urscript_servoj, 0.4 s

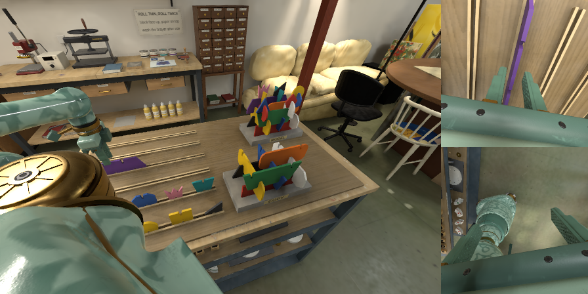R joints 150 63 -124 124 154 -112 91, 354 -289 293, 0 0 -100, 0 -100 0, 110. L joints 91 129 -98 105 118 -93 -23, 127 644 100, 0 0 -100, 45 89 0, 26. Torso joints 358. Base. Head 46 41. Camera 117 61 522, 52 54 -66, 72 -69 0
servoj([2.6249, 1.1003, -2.1571, 2.1700, 2.6865, -1.9462, 1.5859]) # right
rq_move(0) # right
servoj([1.5843, 2.2598, -1.7082, 1.8400, 2.0528, -1.6145, -0.4061]) # left
rq_move(194) # left
set_torso([0.358])
set_base([0.000, 0.000, 0.0000])
set_head([0.8028, 0.7145])

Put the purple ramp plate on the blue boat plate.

servoj([1.6441, 2.2476, -1.8213, 1.8226, 1.9710, -1.5420, -0.4317]) # left
rq_move(206) # left
